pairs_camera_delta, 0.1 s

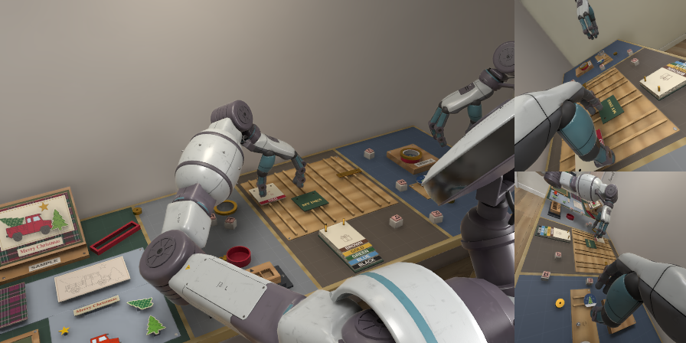R 549 -91 1388, 5 86 51, -99 -4 16, 39, tips 22 28 153, 33 88 154, 9 88 154. L 66 39 1397, 8 88 47, -90 26 -34, 90, tips 21 -2 154, 34 -113 155, 9 -113 155. Base. Camera 819, -5 -86 -51

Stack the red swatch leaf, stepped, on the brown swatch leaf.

R: position x=+0 y=+0 z=+0 rotation rx=+0.0 ry=+0.0 rz=+0.0 grip=+1 thumb thumb_x=+0 thumb_y=+0 thumb_z=+0 index index_x=+0 index_y=+0 index_z=+0 middle middle_x=+0 middle_y=+0 middle_z=+0 | L: position x=-24 y=-4 z=+28 rotation rx=+1.6 ry=-0.4 rz=+0.9 thumb thumb_x=+0 thumb_y=+0 thumb_z=+0 index index_x=+0 index_y=+0 index_z=+0 middle middle_x=+0 middle_y=+0 middle_z=+0
